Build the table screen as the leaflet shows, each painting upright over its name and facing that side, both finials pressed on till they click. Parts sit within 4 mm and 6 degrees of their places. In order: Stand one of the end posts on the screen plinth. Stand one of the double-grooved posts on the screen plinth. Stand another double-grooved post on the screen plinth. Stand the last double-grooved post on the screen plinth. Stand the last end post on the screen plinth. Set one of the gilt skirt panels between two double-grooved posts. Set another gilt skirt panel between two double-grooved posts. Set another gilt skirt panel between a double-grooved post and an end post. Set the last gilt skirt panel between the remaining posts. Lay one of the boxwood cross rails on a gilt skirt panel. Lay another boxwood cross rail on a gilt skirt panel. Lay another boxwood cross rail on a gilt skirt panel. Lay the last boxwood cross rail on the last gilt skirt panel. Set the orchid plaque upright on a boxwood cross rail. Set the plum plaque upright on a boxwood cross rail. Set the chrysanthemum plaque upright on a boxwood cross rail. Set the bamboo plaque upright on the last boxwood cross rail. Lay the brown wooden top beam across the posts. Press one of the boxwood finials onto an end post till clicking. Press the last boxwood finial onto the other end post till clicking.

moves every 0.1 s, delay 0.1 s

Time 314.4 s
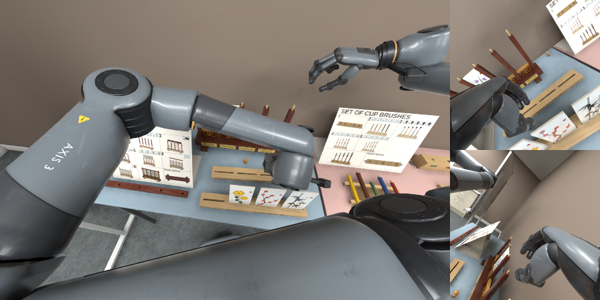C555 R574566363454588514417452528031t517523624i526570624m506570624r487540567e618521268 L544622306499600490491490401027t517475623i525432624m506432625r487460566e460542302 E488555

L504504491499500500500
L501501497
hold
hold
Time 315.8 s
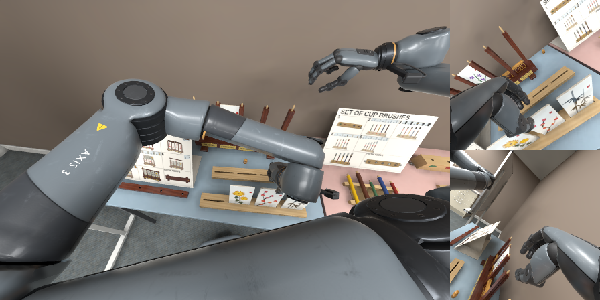C555 R574567363454588514417452528031t517523624i526570624m506570624r487540567e618521268 L546624303499599489492489401027t517475623i525432624m506432625r487460566e462542301 E488555

L500500500
L499504500
L499509500
L500515500e499515500
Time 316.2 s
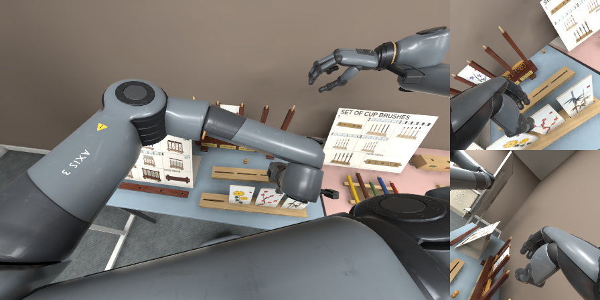C555 R575567363454588514417452528031t517523624i526570624m506570624r487540567e618521268 L546625303499599489492489401027t517475623i525432624m506432625r487460566e462543301 E488555

L500519500499500499500t500499500i500502500m500502500e496524500
L499519499t500496500i500504500m500505500e496526499
L499517499500500500500i500504500e500519498
L499513499i500504500m500505500
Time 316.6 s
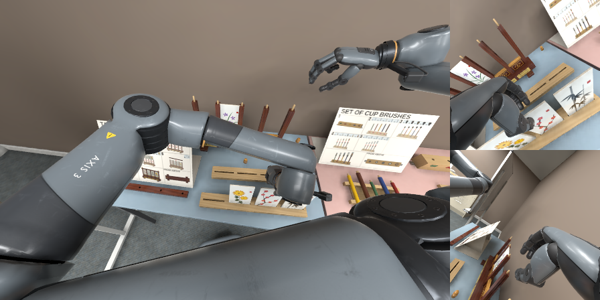C555 R575566363454588514417452528031t517523624i526570624m506570624r487540567e618521268 L545632303500599488492488401022t517473623i525434625m506435625r487460566e461552301 E488555

L500508499t500497501i500504500m500505500
L500503499i500504500m500505500
Lt500497500i500505500m500505500
Lt500495500i500505500m500505500
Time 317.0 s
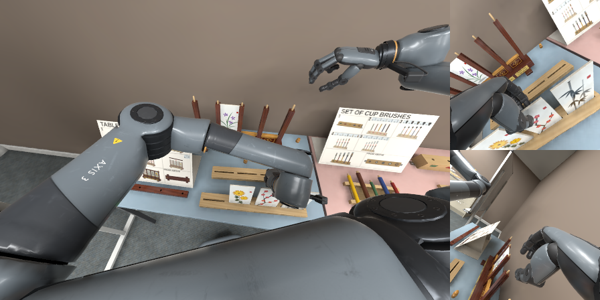C555 R575566363454588514417452528031t517523624i526570624m506570624r487540567e618521268 L545635303499599488492488401015t517470624i525438625m506440625r487460566e462553301 E488555

Lt500494500i500505500m500505500
L500500500i500505500m500505500
Lt500495500i500505500m500505500
Lt500498499i500502500m500501499
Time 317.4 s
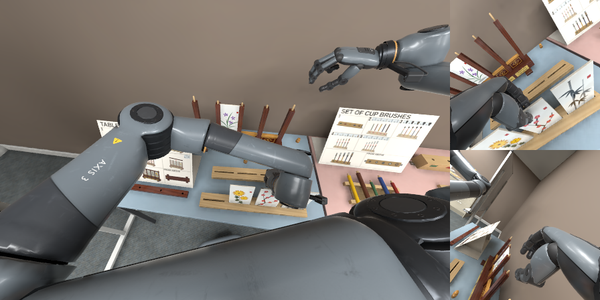C555 R575566363454588514417452528031t517523624i526570624m506570624r487540567e618521268 L545635303499599488492488401003t517465624i524445625m506446625r487460566e462553301 E488555

Lt501487496i500505498m500506497r500500499
Lt503474489i499510495m500511493r500500497
Lt505466483i499515492m500516490
L500497500m500516490r500500497
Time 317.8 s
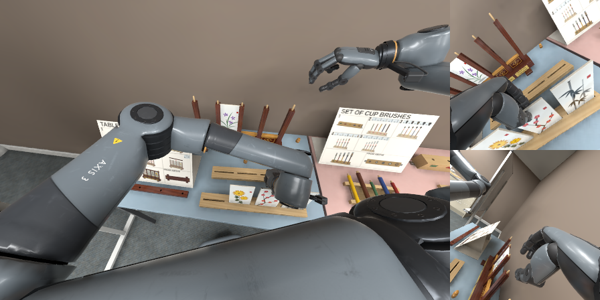C555 R574566363454588514417452528031t517523624i526570624m506570624r487540567e618521268 L545636302499599488492488401000t516462623i524446624m506446624r487460564e462553301 E488555

L500493501i499516492m500517490r500500497
L500485501i499516493
L500478501r500500497
L500470501
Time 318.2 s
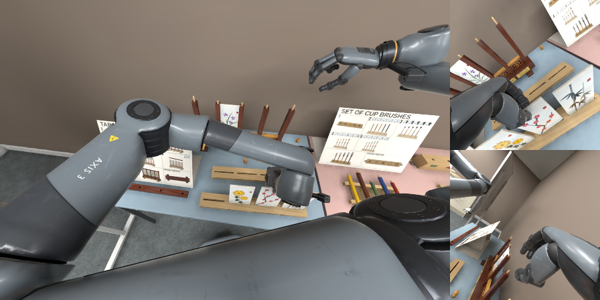C555 R574566363454588514417452528031t517523624i526570624m506570624r487540567e618521268 L545631303500599488492488401000t516461623i524446624m506446624r487460561e461551301 E488555

L500463501i499517492r500500497
L499459500
L499458499e494483502
L500466500r500499499e496489501
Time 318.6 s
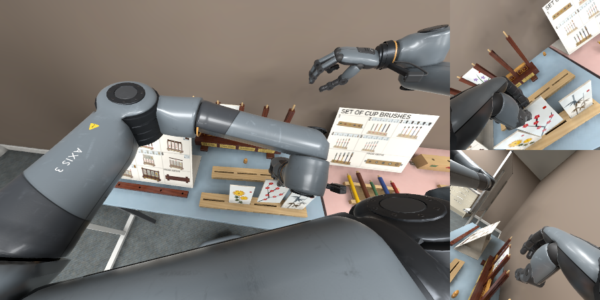C555 R574566363454588514417452528031t517523624i526570624m506570624r487540567e618521268 L545612303500599488492488401000t517461623i524446624m506447624r487460558e458542302 E488555

L500478500
L500489500
Lr500499499
hold
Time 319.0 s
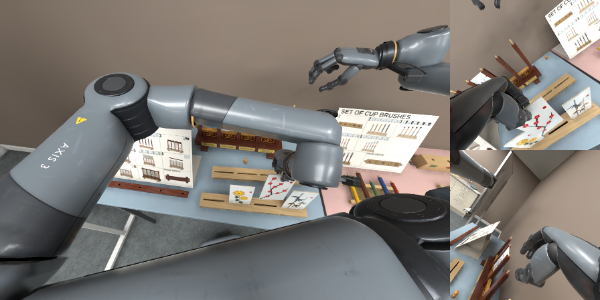C555 R574566363454588514417452528031t517523624i526570624m506570624r487540567e618521268 L545607303500599488492488401000t517461623i524446624m506447624r487459557e457540302 E488555

hold
L498495504
L495491510
L490487522
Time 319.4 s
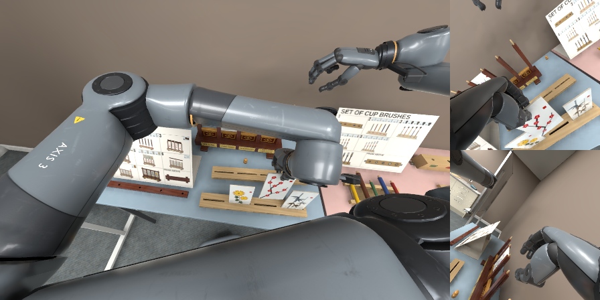C555 R574566363454588514417452528031t517523624i526570624m506570624r487540567e618521268 L544605305499599488492488401000t517461623i524446624m506447624r487458557e456539303 E488555

L486483533
L483480540
L481479544
L479477543501500500500
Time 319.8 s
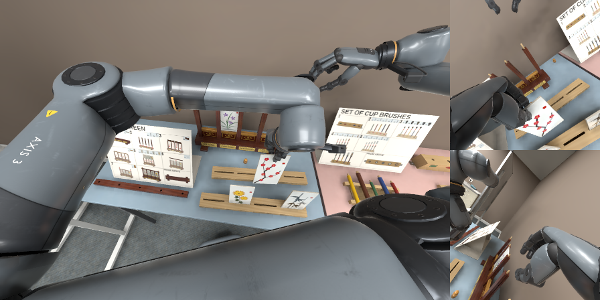C555 R574566363454588514417452528031t517523624i526570624m506570624r487540567e618521268 L538598319499599488492488401000t517461623i524446624m506447624r487458557e449536303 E488555

L477476540502500500500e476494499
L472475536502501500500
L468474533502501499500
L466473532503501499500
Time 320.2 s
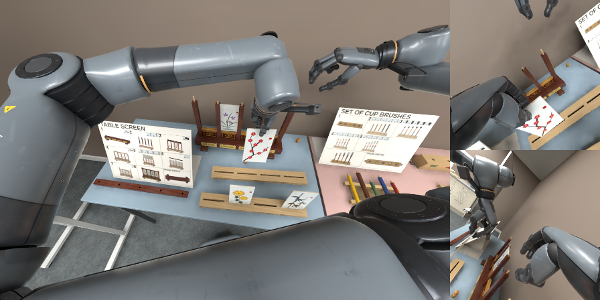C555 R574566363454588514417452528031t517523624i526570624m506570624r487540567e618521268 L525586339500600491491491401000t517461623i524446624m506447624r487458557e434532302 E488555

L465473531503501500500
L465474531503500500500
L466475532502500500500
L466476533502501500500
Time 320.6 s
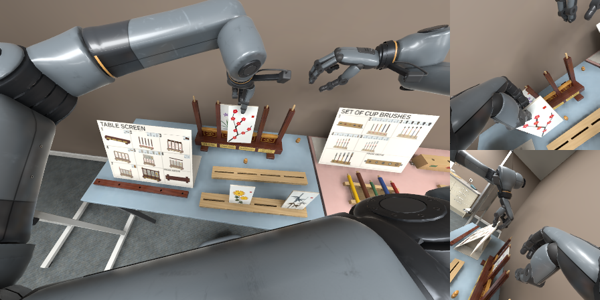C555 R575566363454588514417452528031t517523624i526570624m506570624r487540567e618521268 L510574353500600495490495401000t517461623i524446624m506447624r487458557e423529299 E488555

L465477534
L465477534502500500500
L466477534502500500500
L467477534502501500500
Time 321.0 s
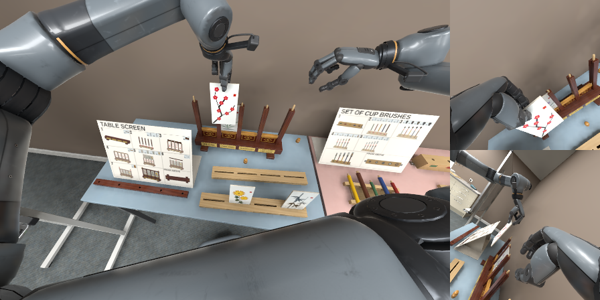C555 R575566363454588514417452528031t517523624i526570624m506570624r487540567e618521268 L496566366500600497489497401000t517461623i524446624m506447624r487458557e418527297 E488555

L468477535503501500500
L471478536504501499500
L475480535505501499500
L481487529505501500500
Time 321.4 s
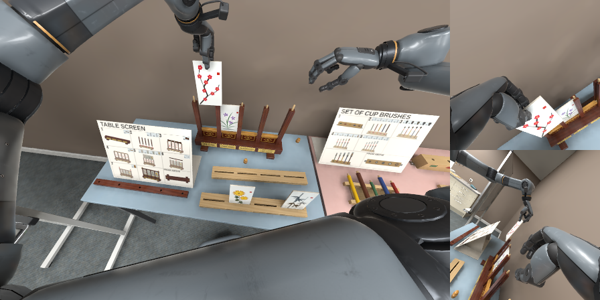C555 R575566363454588514417452528031t517523624i526570624m506570624r487540567e618521268 L481555384501600502487502401000t517461623i524446624m506447624r487458557e417526296 E488555

L487494521504501500500
L494500511t506470485i499518492m500517490r500499500
L498503504
hold
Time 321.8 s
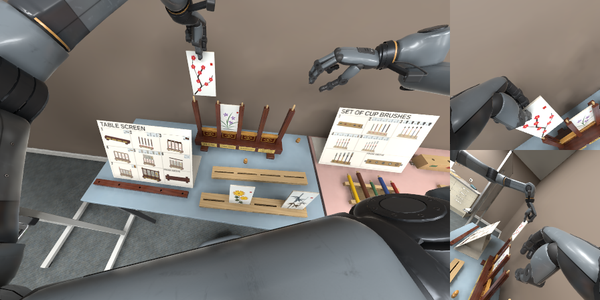C555 R575566363454588514417452528031t517523624i526570624m506570624r487540567e618521268 L477555390501600505486505401000t517461623i524446624m506447624r486457557e418527296 E488555

hold
hold
hold
hold
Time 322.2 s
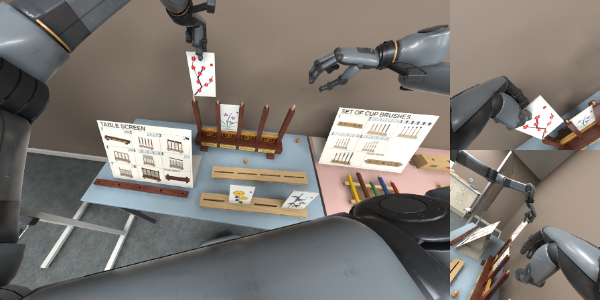C555 R575566363454588514417452528031t517523624i526570624m506570624r487540567e618521268 L477555390501600505486506401000t517461623i524446625m506447624r486457557e418527296 E488555

hold
hold
L499499501500502499500
L499499503500506498500
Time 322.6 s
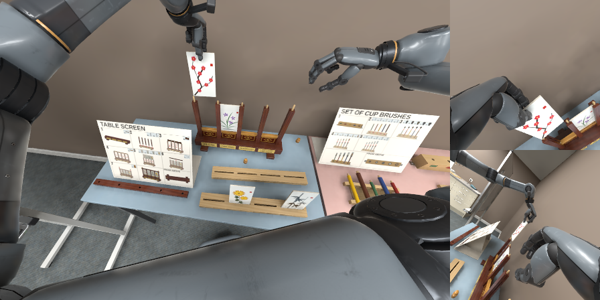C555 R575566363454588514417452528031t517523624i526570624m506570624r487540567e618521268 L477555390501600505486506401000t517461623i524446625m506447624r486457557e418527296 E488555

L499500504500507498500
L500502503501504500500
L502503500
L503504498500500501500
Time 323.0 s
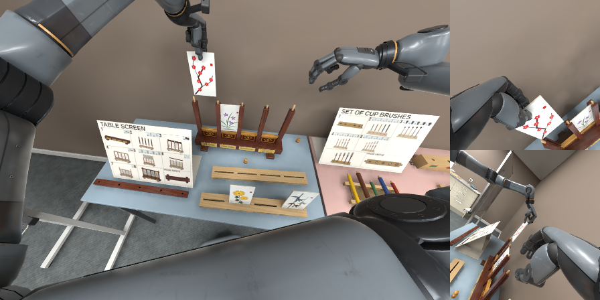C555 R575566363454588514417452528031t517523624i526570624m506570624r487540567e618521268 L477556392503600506478506403000t517461623i524445625m506447624r486457557e418529297 E488555

L502504498500500502500
L502505499
L502505500500500501500
L502505500500500502500
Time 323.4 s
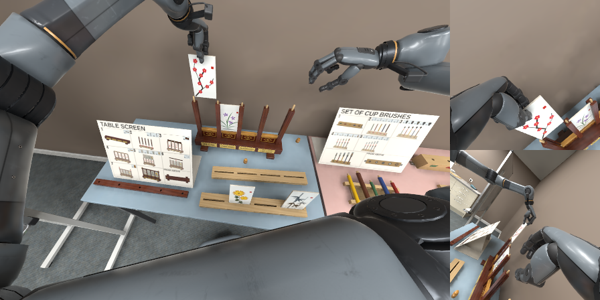C555 R575566363454588514417452528031t517523624i526570624m506570624r487540567e618521268 L478558391501600506478506403000t517461623i524445625m506447624r486457557e418530297 E488555

L502504499
L503504498501500502500
L502504499
L502504499500500501500t504470485i498519491m500516491
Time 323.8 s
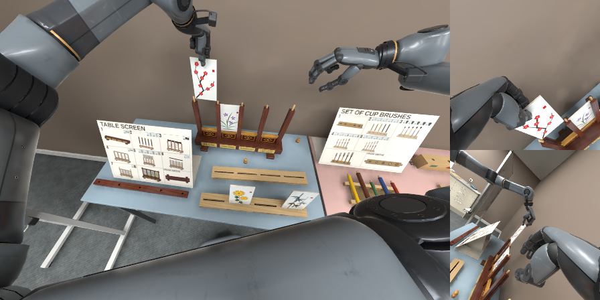C555 R574566363454588514417452528031t517523624i526570624m506570624r487540567e618521268 L479560391498600507478506403000t517461623i524445625m506447624r486457557e418530297 E488555

L501505499500500501500
L499505500
L499504500
L500504500
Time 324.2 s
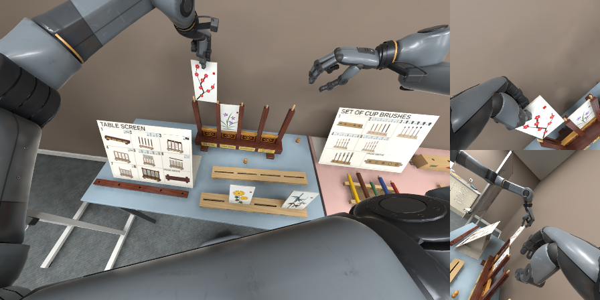C555 R575566363454588514417452528031t517523624i526570624m506570624r487540567e618521268 L479563391497600507478506403000t517461623i524446624m506447624r486457557e419531297 E488555

L501503499
L502503499
L502503499
L501504499
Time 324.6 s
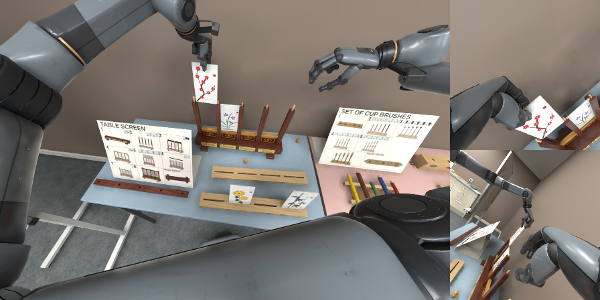C555 R575566363454588514417452528031t517523624i526570624m506570624r487540567e618521268 L480565391497600507478506403000t517461623i524446624m506447624r486457557e419531298 E488555

L499504500500500499500
L496503500500500498500
L495502500500500497500
L497501500
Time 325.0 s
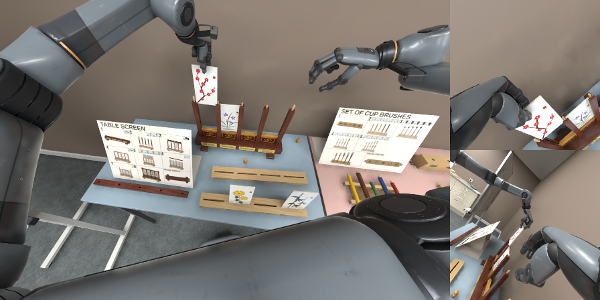C555 R575566363454588514417452528031t517523624i526570624m506570624r487540567e618521268 L479567391499600507478506403000t517461623i524446624m506447624r486457557e417533297 E488555

hold
hold
hold
hold
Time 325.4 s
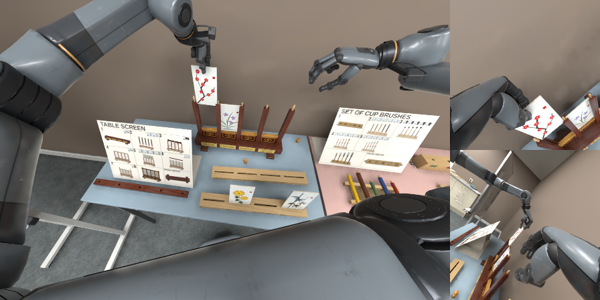C555 R575566363454588514417452528031t517523624i526570624m506570624r487540567e618521268 L479567391500600507478506403000t517461623i524446624m506447624r486457557e417533297 E488555

L498502499
L497506500500499499500
L496514500500499498500
L496522500500500498500
